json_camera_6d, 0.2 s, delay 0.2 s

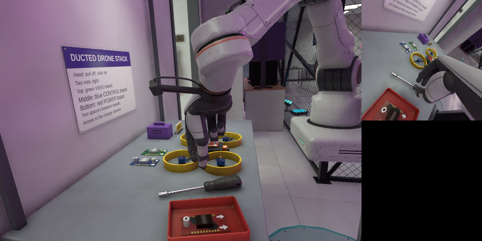R 50 95 540, 8 96 28, -12 -27 96, 16, tips 21 48 177, 34 85 178, 9 86 178, -14 57 94, -31 56 84. Base. Camera 1215, -8 -97 -25
{"arm": {"position": [0.050, 0.095, 0.540], "rotation": [-0.990, 0.113, -0.089, -0.117, -0.271, 0.956], "gripper": 0.016, "thumb": [0.021, 0.048, 0.177], "index": [0.034, 0.085, 0.178], "middle": [0.009, 0.086, 0.178], "ring": [-0.014, 0.057, 0.094], "little": [-0.031, 0.056, 0.084]}, "base": [0.000, 0.000, 0.000]}

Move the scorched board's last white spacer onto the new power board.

{"arm": {"position": [0.029, 0.141, 0.466], "rotation": [-0.946, 0.154, -0.286, -0.317, -0.240, 0.918], "gripper": 0.017, "thumb": [0.021, 0.047, 0.177], "index": [0.034, 0.085, 0.178], "middle": [0.009, 0.086, 0.178], "ring": [-0.014, 0.057, 0.094], "little": [-0.030, 0.056, 0.085]}, "base": [0.000, 0.000, 0.000]}
